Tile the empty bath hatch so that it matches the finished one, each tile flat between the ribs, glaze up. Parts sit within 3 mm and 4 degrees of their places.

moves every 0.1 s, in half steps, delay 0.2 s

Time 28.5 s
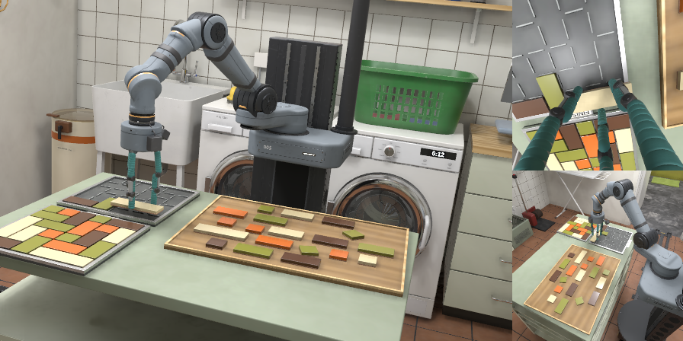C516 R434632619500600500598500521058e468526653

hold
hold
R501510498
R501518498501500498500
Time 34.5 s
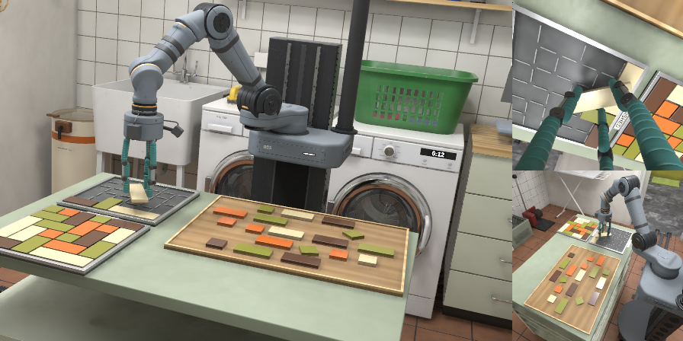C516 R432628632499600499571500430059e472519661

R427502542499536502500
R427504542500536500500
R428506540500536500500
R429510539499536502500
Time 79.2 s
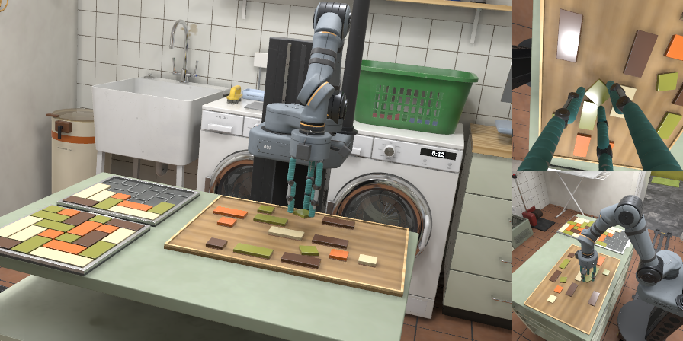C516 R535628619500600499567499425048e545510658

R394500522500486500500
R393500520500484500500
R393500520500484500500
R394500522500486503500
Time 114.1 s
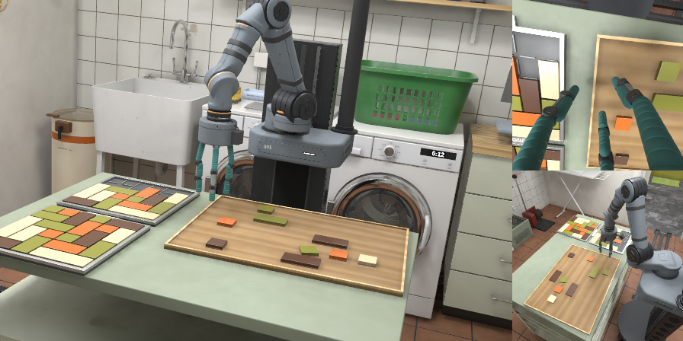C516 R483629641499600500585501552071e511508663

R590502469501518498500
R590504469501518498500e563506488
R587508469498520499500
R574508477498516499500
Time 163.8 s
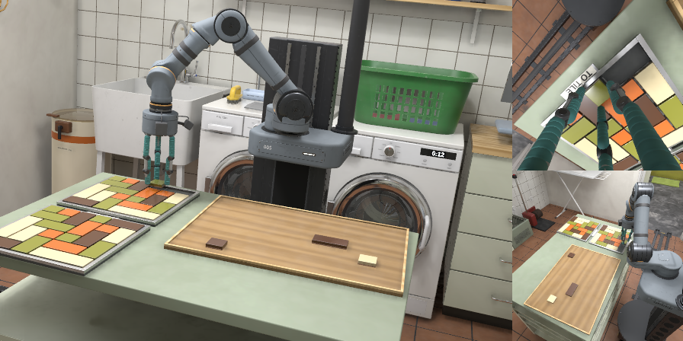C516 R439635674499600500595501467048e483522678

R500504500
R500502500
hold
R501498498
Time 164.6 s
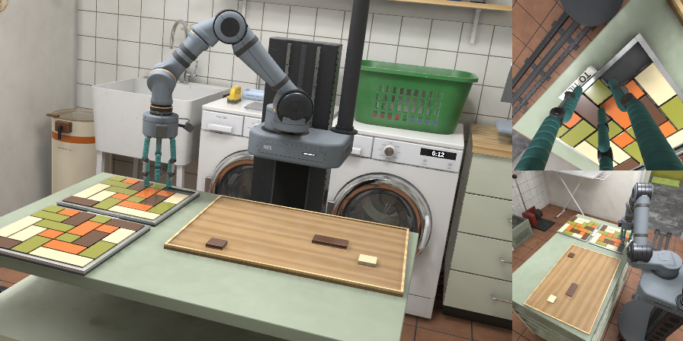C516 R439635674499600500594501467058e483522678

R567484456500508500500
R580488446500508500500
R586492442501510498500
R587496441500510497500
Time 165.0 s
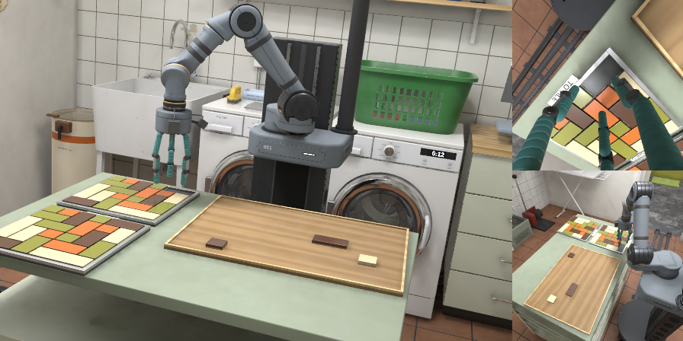C516 R451630666499600500593501463071e493517675

R587500441500508497500
R586500442501510498500
R586500442500510500500
R587500441498508499500
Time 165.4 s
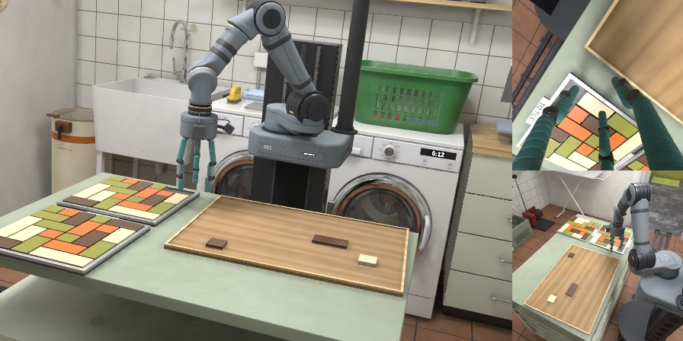C516 R470629653499600500590501456071e507514669

R587500441498508499500
R587500441500510497500
R586500442500510500500
R586500442500510500500e558508481
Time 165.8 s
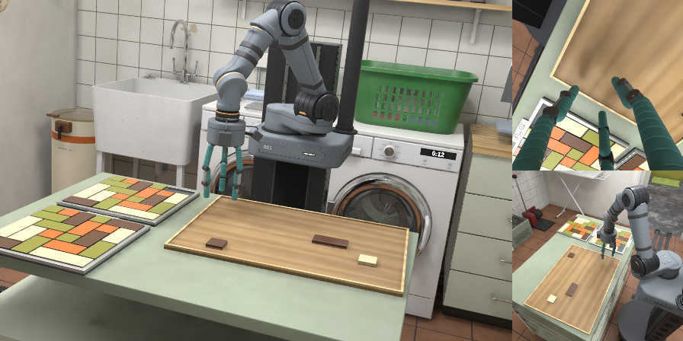C516 R489629640499600500586501449071e520512665

R586500442498510499500
R587500441498508499500
R585500440498508499500
R586500442498510499500
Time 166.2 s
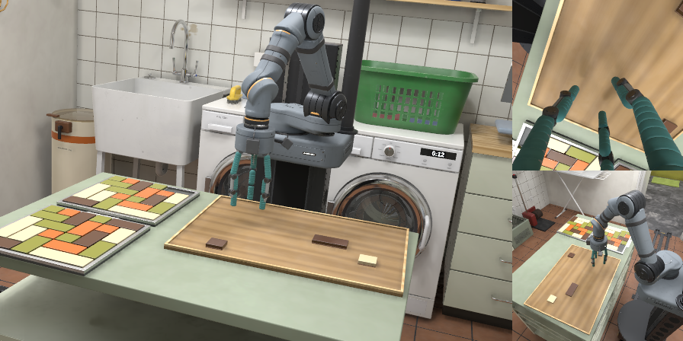C516 R511629625499600500582501442071e535514659

R586500442498510499500
R587500441498508499500
R587502441498508499500
R584504441498510499500
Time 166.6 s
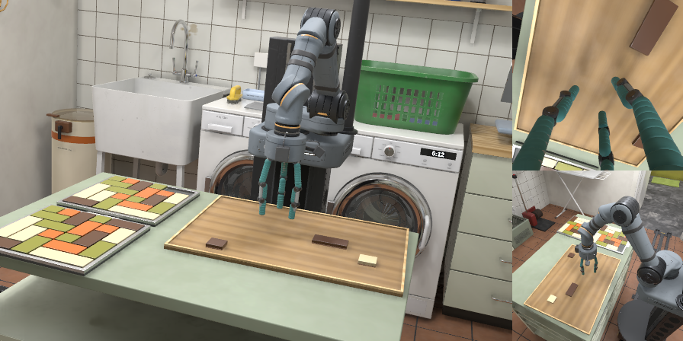C516 R527629614499600500578501437071e543515655

R586504442498510499500
R583506443498508499500
R570510453498506499500
R553512465498506499500
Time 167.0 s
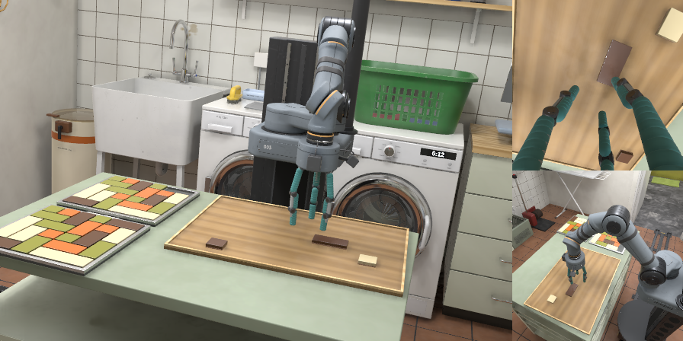C516 R546630601499600500573501431071e553520648

R531512476
R517510488
R506506495
R502502497498500499500
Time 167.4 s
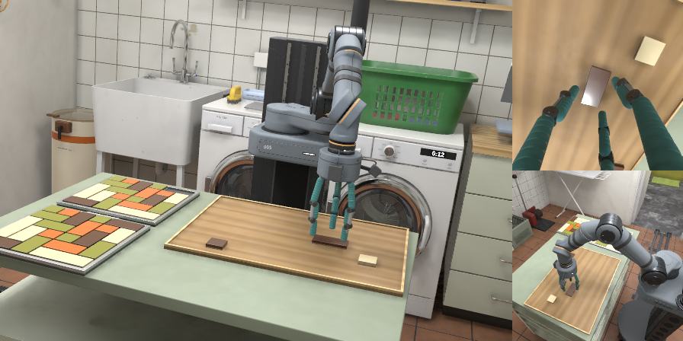C516 R556633594499600500570501429071e559525642

hold
hold
R498508499
R498516499
R498518499
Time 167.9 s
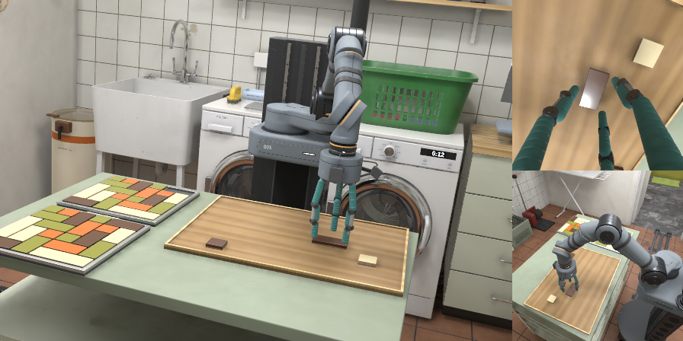C516 R557633594500600499570500429071e559526642

R500514500500500500460
R502508501500500500460
R500502500500500500460
R500500500500500500460
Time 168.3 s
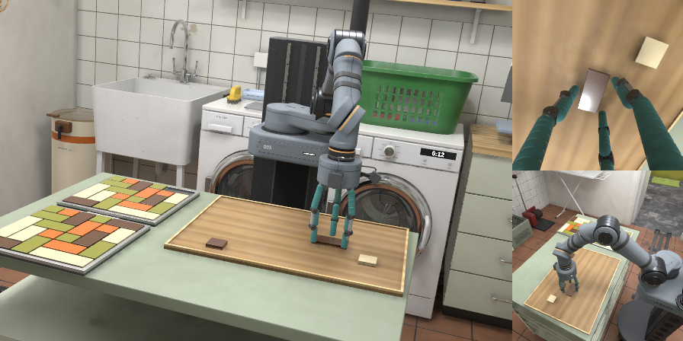C516 R557636593500600500570500429069e559527640

R498500499500500500490
R500500500500500500490
R500498500500500500490
R496484502
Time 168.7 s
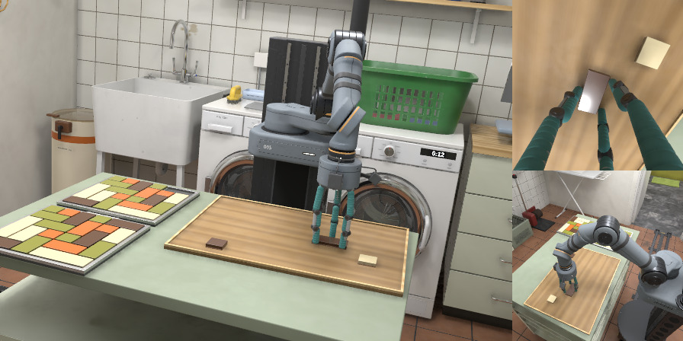C516 R557637593500600500570500429059e559527640

R489470507
R471466521e489480530
R452470536500502500500e479474534
R433476550e468468538
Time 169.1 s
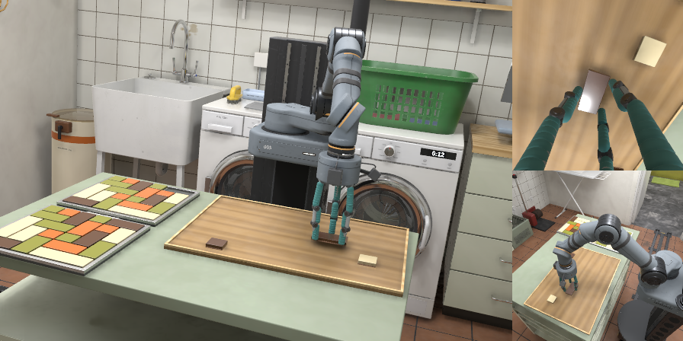C516 R556634594500600499570500429058e559525642

R417484557
R412492564
R411496565502502501500
R411498562
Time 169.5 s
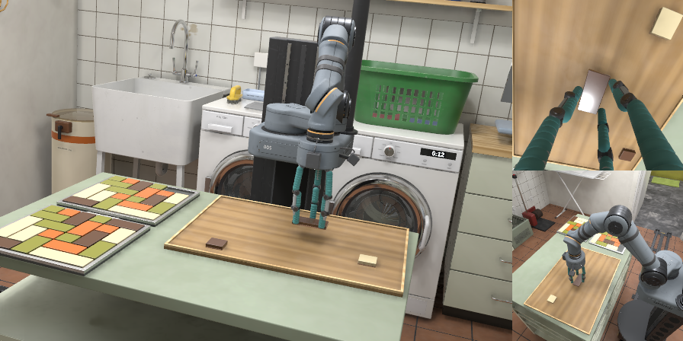C516 R542628604500600499570499428058e552519650

R411498562
R410500564
R411500565503502500500
R411500562
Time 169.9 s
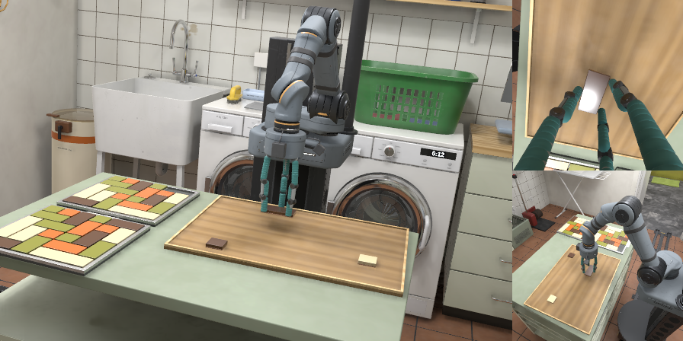C516 R520628620500600499569499428058e539513659

R411500562502502501500
R411500562
R412500564
R411500565
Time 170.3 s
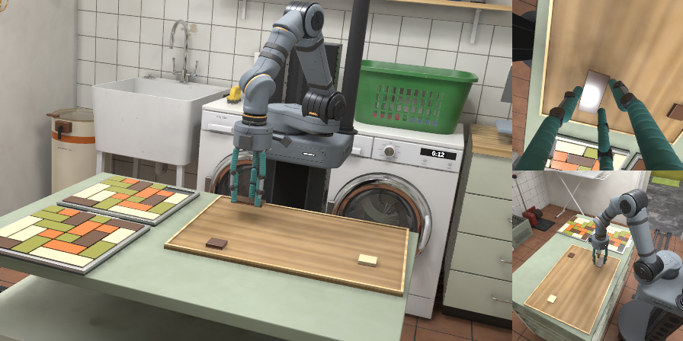C516 R500628634500600499568499427058e528512664

R410500564502502501500e448510521
R411502562
R412504564
R411506562
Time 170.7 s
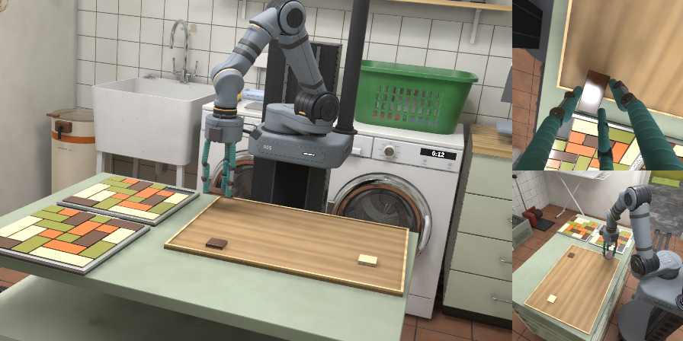C516 R483628646500600499568500427058e519512668

R415510560500502500500
R428512550
R445516538500502503500
R467516523
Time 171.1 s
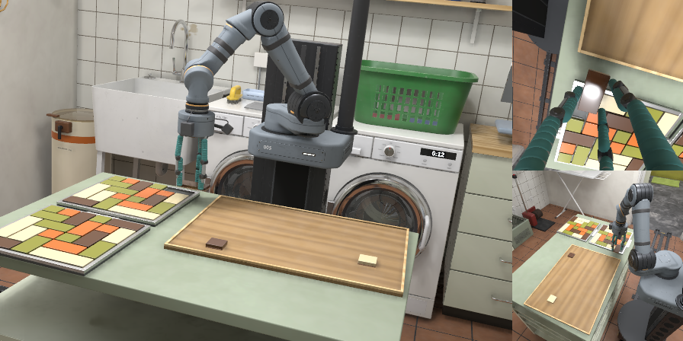C516 R464629660500600500568500426058e504515672

R483514512
R494508505
hold
R500500500
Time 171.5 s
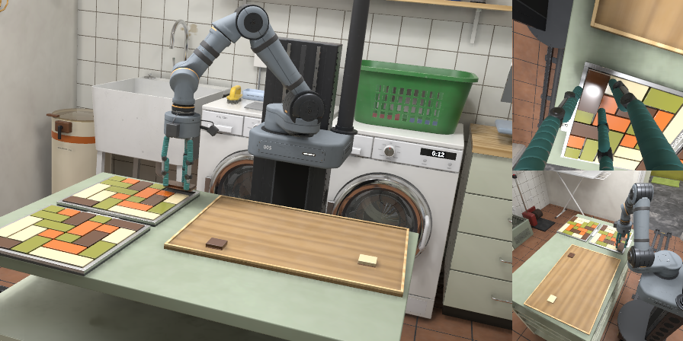C516 R455633666499600500567500426058e497517674

hold
R500502500
R501508498501500498500
R501514498
R501514498503500500500
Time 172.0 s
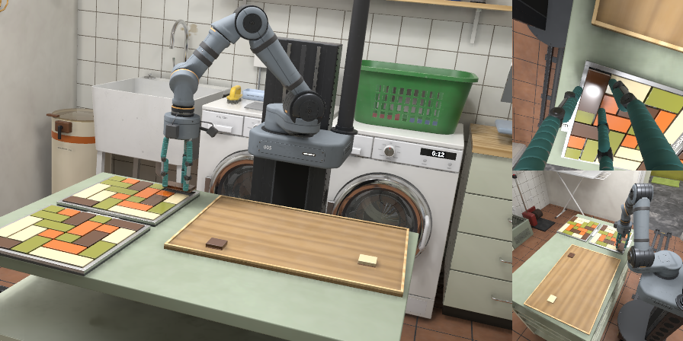C516 R455633666499600500567501426058e496518674

R500512500501500498510
R500506500
hold
hold
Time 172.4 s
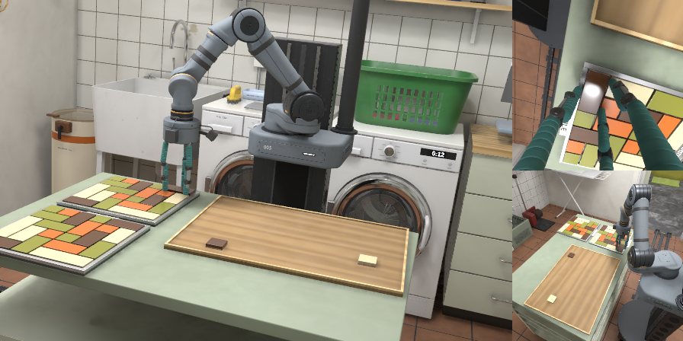C516 R455636666500600501567501426061e494520673

R500498500
R500486500
R500470500500500500540
R502448504500500500540
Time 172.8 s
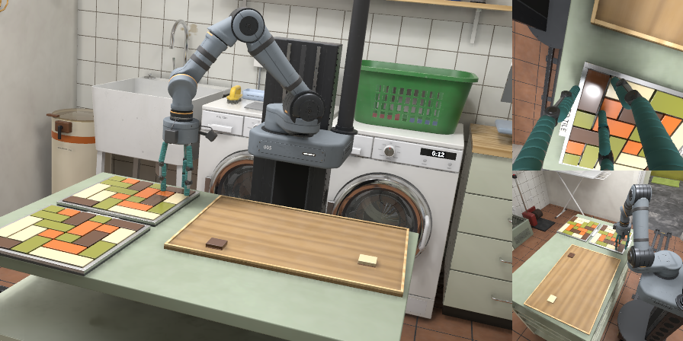C516 R455636666500600501567501426069e494520673

R504430508500500500540
R506414515500500500540
R507406523500500500540
R510408533501500498536
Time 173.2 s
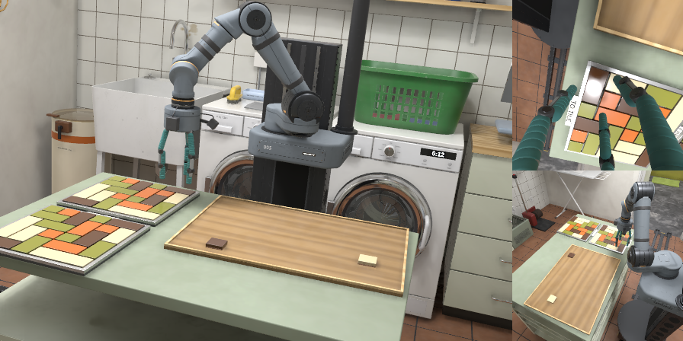C516 R455626667500600501567501426083e500514675

R512414540501500498500
R512432540
R513450538
R509468530
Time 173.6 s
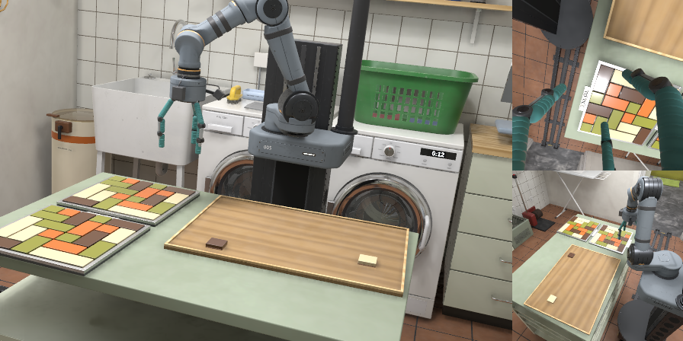C516 R458606674499600501567501426118e511506679

R507482521
hold
hold
R500500500
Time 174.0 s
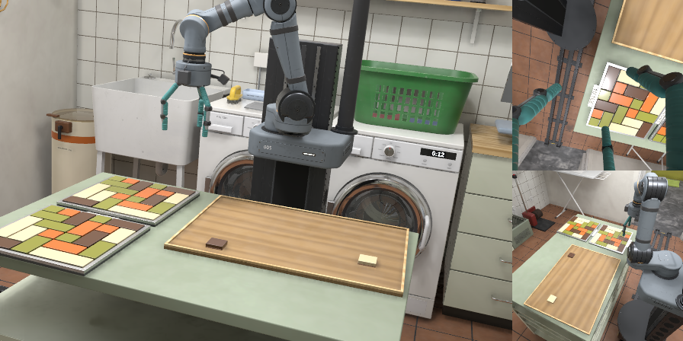C516 R460598680499600501567501426128e516504682

hold
hold
hold
hold
